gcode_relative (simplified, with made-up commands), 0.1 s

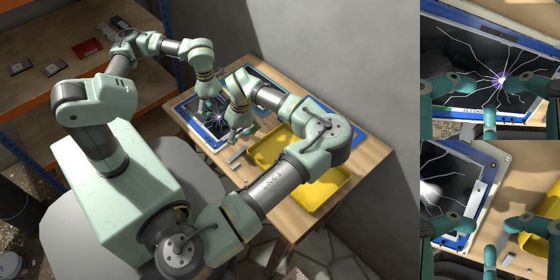R 411 56 860, 0 4 -100, -10 -99 -4, 39, tips 0 -27 132, 24 14 133, -23 14 133. L 414 200 855, -1 -18 -98, 76 -64 11, 38, tips 0 27 133, 24 -14 133, -23 -14 133. Base. Camera 32 -373 1644, 30 49 -82, 79 -61 -8

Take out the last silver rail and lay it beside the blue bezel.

T1 G91 G1 X0.2 Y0.9 Z-9.6 A-0.1 B-0.4 C1.1 S38.4
T2 G91 G1 X0.0 Y0.0 Z0.0 A0.0 B0.0 C0.0 S38.6
